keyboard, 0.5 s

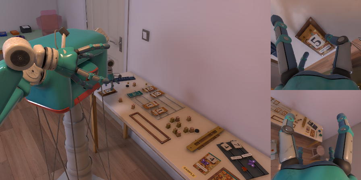R -101 278 609, 82 34 46, 44 15 -89, 126, tips 0 -73 123, 72 0 123, 0 72 123, -72 0 123. L -168 851 1507, -1 100 2, 60 2 -80, 66, tips 0 40 123, 92 0 112, 0 -40 124, -96 0 108. Base. Camera 898, 2 50 87, 100 -5 0

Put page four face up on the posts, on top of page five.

L> d90 r24 w11 k1 e1 ring -1 0 0
